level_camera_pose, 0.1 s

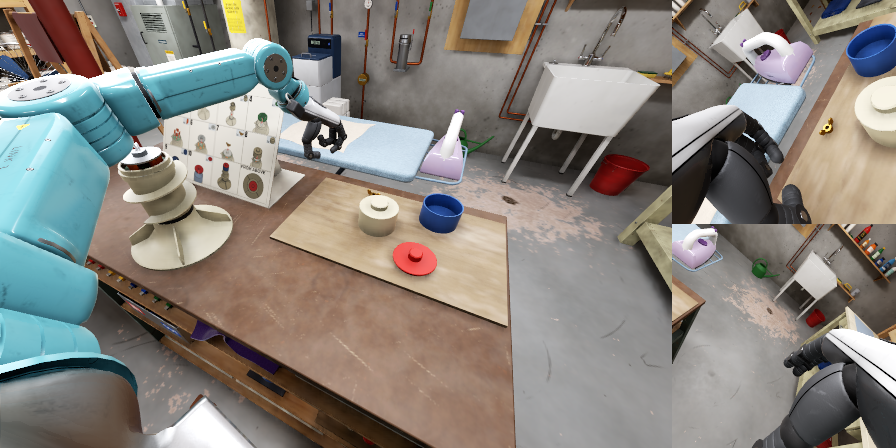R 464 4 -46, 0 100 0, 54 0 84, 96, tips 15 -12 123, 21 106 124, 4 106 125. L -26 280 549, 0 100 -1, -79 -1 -62, 16, tips 17 -25 107, 17 -69 107, 6 -43 74. Base. Head 33 42. Camera 425, 0 67 74, 100 0 0
R616501239500600500554500584096t500500500i500500500m500500500 L494570387500600499421499438016t500500500i500500500m500500500 B500500500 E500500

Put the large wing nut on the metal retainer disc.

L507578390500600500419500442016i500501500 E499500
